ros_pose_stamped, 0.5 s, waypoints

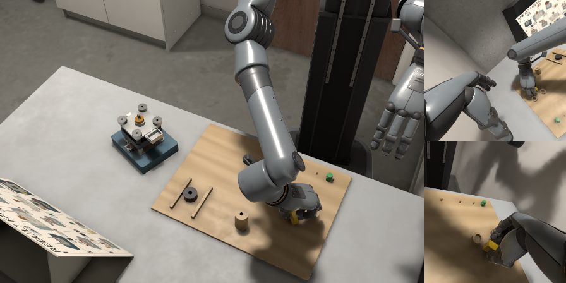R 580 -97 38, -1 0 -100, -43 90 1, 25, tips 17 26 124, 25 68 125, 6 68 125, -13 40 66. L 522 60 316, 0 0 -100, -93 36 0, 96, tips 17 13 122, 29 -106 123, 6 -107 125, -18 -107 121. Base. Camera 1204 -132 1038, -62 -16 -77, -21 98 -3
right_pose: {position: {x: 0.5801, y: -0.0970, z: 0.0376}, orientation: {x: 0.219, y: -0.976, z: -0.002, w: 0.003}}
right_gripper: {position: 0.0254}
right_thumb: {thumb_x: 0.0167, thumb_y: 0.0261, thumb_z: 0.1236}
right_index: {index_x: 0.0254, index_y: 0.0680, index_z: 0.1247}
right_middle: {middle_x: 0.0056, middle_y: 0.0681, middle_z: 0.1245}
right_ring: {ring_x: -0.0131, ring_y: 0.0404, ring_z: 0.0663}
left_pose: {position: {x: 0.5215, y: 0.0599, z: 0.3157}, orientation: {x: -0.564, y: 0.826, z: -0.001, w: 0.000}}
left_gripper: {position: 0.0960}
left_thumb: {thumb_x: 0.0169, thumb_y: 0.0126, thumb_z: 0.1220}
left_index: {index_x: 0.0291, index_y: -0.1060, index_z: 0.1235}
left_middle: {middle_x: 0.0056, middle_y: -0.1069, middle_z: 0.1246}
left_ring: {ring_x: -0.0180, ring_y: -0.1070, ring_z: 0.1210}
base: {forward: 0.0000, left: 0.0000, turn_left: 0.000}

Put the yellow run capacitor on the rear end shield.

right_pose: {position: {x: 0.5801, y: -0.0972, z: 0.0376}, orientation: {x: 0.219, y: -0.976, z: -0.002, w: 0.003}}
right_gripper: {position: 0.0089}
right_thumb: {thumb_x: 0.0168, thumb_y: 0.0322, thumb_z: 0.1237}
right_index: {index_x: 0.0240, index_y: 0.0577, index_z: 0.1248}
right_middle: {middle_x: 0.0056, middle_y: 0.0582, middle_z: 0.1246}
right_ring: {ring_x: -0.0133, ring_y: 0.0406, ring_z: 0.0657}
